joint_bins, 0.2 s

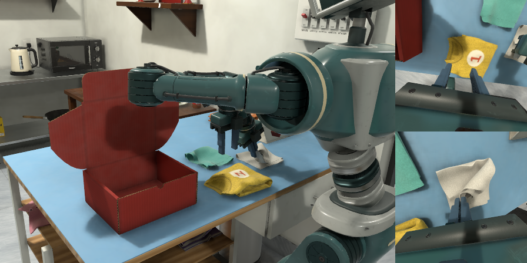R joints 77 17 -102 94 -107 100 -100, 406 -106 41, -2 -42 -91, 2 -91 42, 2. L joints 90 45 -98 132 83 -80 88, 323 118 144, 4 -8 -100, 0 -100 8, 44. Torso joints 410. Base. Camera -428 869 570, 72 -60 -33, -63 -78 3

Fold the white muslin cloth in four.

133 135 131 136 131 130 127 9 128 128 128 128 128 128 128 102 128 128 128 128
